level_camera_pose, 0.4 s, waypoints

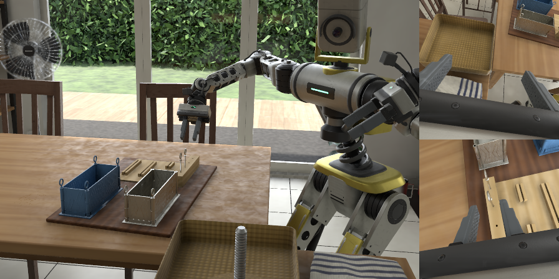R -66 483 1654, -17 68 -71, -97 -1 23, 33. L 304 267 1010, -78 62 11, 17 4 98, 110. Base. Camera 635, 0 29 96, 100 -1 0
R484621664483568429403499523033 L576567502422562511517504598110 B500500500

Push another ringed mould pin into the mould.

R481630653482568429403499524018
